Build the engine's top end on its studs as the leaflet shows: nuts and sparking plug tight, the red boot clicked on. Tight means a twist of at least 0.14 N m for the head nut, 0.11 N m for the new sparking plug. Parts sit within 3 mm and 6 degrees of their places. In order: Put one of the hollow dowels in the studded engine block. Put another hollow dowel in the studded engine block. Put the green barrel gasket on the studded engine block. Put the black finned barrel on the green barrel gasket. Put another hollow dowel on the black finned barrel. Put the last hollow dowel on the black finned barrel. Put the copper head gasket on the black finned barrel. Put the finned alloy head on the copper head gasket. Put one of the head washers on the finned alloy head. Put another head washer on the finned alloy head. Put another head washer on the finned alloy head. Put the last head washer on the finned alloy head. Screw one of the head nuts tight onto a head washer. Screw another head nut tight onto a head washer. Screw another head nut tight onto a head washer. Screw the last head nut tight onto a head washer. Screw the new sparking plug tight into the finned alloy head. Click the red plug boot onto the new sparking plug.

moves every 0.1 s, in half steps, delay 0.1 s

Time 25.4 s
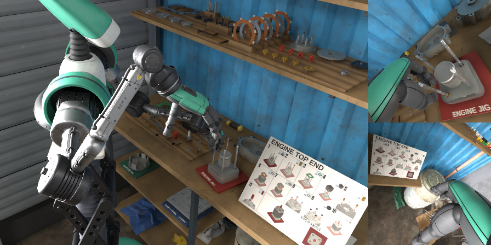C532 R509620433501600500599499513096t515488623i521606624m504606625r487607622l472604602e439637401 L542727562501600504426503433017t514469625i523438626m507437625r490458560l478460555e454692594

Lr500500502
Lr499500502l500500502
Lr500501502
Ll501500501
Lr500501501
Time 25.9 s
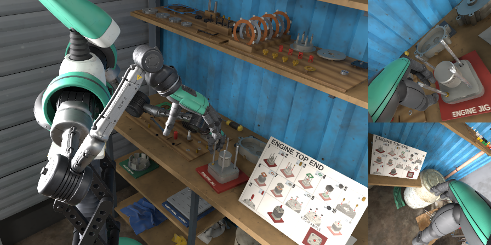C532 R509620433501600500599499513096t515488623i521606624m504606625r487607622l472604602e439637401 L542727562501600504426503433020t515471625i523436625m507436625r490459565l479461559e454692594

Lr500501501
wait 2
L500470500
L500440500
L500426500e521484507
L499434501t500502500i501498500m500498500
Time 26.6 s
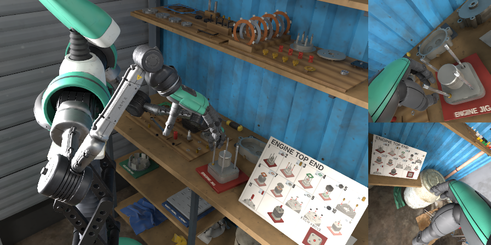C532 R509620433501600500599499513096t515488623i521606624m504606625r487607622l472604602e439637401 L542721562502600503426504433020t515471625i523436625m507436625r490460566l479461559e455691594

L496458510t500503500i501497500m500497500
L491484520
L483508537i500499500
L474522554499500501500
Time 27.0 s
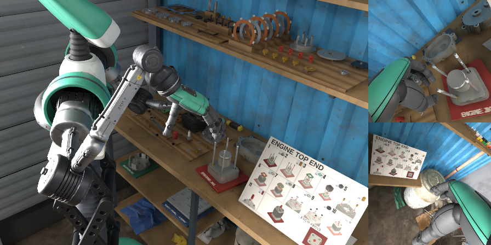C532 R509620433501600500599499513096t515488623i521606624m504606625r487607622l472604602e439637401 L541712564502600504426504433025t515473625i524433625m507433625r490460566l479461559e456690598

L468540571
L463554582497500500500
L460566587497500503500
L460574587e429504562
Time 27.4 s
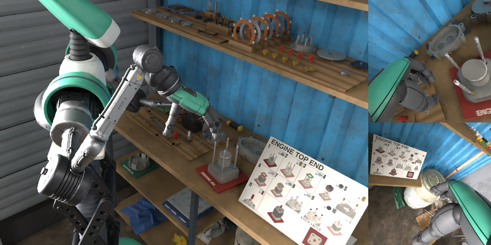C532 R509620433501600500599499513096t515488623i521606624m504606625r487607622l472604602e439637401 L535720577501600502426502433025t515473625i524433625m507433626r490460566l479461559e447693606

L463576582499500501500e433498558
L466574573497500500500
L471564559
L480552542
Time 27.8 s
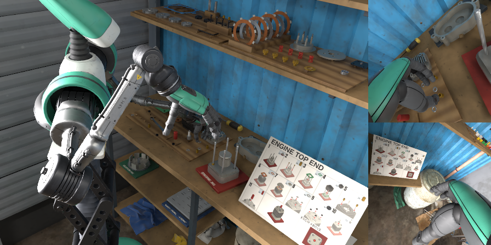C532 R509620433501600500599499513096t515488623i521606624m504606625r487607622l472604602e439637401 L527735594500600501426500433025t515473625i524433625m507433626r490460566l479461559e433693618

L487536524
L494522511
L499510504
hold
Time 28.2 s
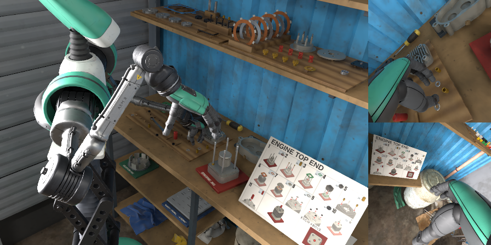C532 R509620433501600500599499513096t515488623i521606624m504606625r487607622l472604602e439637401 L524744601500600500426500433025t515473625i524433625m507433626r490460566l479461559e428693621

hold
hold
L501506496
L504514493
L507524490
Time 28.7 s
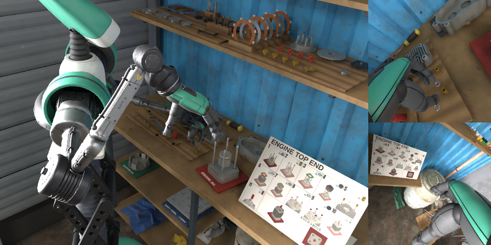C532 R509620433501600500599499513096t515488623i521606624m504606625r487607622l472604602e439637401 L525745600500600500426500433025t515473625i524433625m507433626r490460566l479461559e428693620

L509530492
L506534492
L501532496
L500524500
